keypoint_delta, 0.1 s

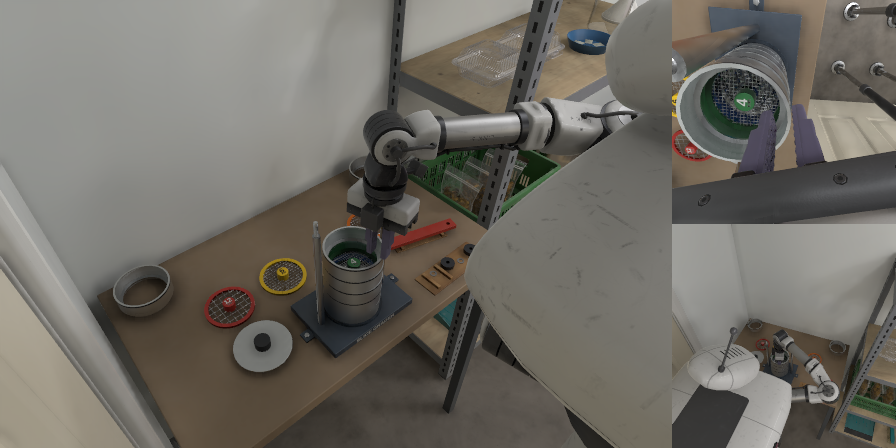R 67 605 586, -2 100 -4, 83 0 -55, 17. Base. Camera 809, -1 68 73, 100 2 0

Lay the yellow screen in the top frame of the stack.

R480475512501499502499499498
